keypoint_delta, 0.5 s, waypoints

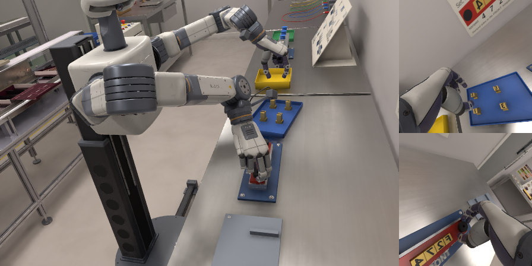R 78 555 708, -2 100 2, 28 2 -96, 32, tips 15 23 124, 24 71 125, 6 70 125, -10 40 66, -22 39 59. L 208 451 1104, 0 100 0, -96 0 28, 22, tips 15 -21 124, 15 -73 125, 6 -43 74, -10 -40 66, -21 -39 60. Base. Camera 612, -7 51 86, 99 14 0

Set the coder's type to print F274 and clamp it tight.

R499500499460499464542500537t500500500i500500500m500500500r500500500l500500500 L500499499504500499496500502t500500500i500500500m500500500r500500500l499500499 B500500500
